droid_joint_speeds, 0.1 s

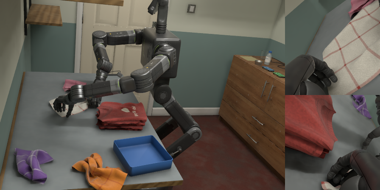R joints 87 0 -105 93 56 -46 46, 382 195 19, 0 0 -100, 47 88 0, 25, tips 15 27 124, 21 67 125, 4 67 125, -13 68 121, -28 70 109. L joints 81 56 -98 69 140 -46 -76, 563 304 21, 10 -18 -98, -46 86 -21, 34, tips 15 -22 124, 21 -71 126, 4 -72 125, -12 -72 121, -27 -74 109. Torso joints 275. Base. Camera 586 1742 784, -26 -88 -40, -96 23 13

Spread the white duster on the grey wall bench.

[-0.03, -0.01, -0.01, 0.00, -0.05, 0.00, 0.03, 0.73, 0.000, 0.000, 0.000, 0.000, 0.000, 0.000, 0.000, 0.000, 0.000, 0.000, 0.000, 0.000, 0.000, 0.000, 0.000, 0.00, 0.00, 0.00, 0.00, 0.00, 0.00, 0.00, 0.65, 0.000, 0.000, 0.000, 0.000, 0.000, 0.000, 0.000, 0.000, 0.000, 0.000, 0.000, 0.000, 0.000, 0.000, 0.000, 0.000, 0.000, 0.000, 0.00]
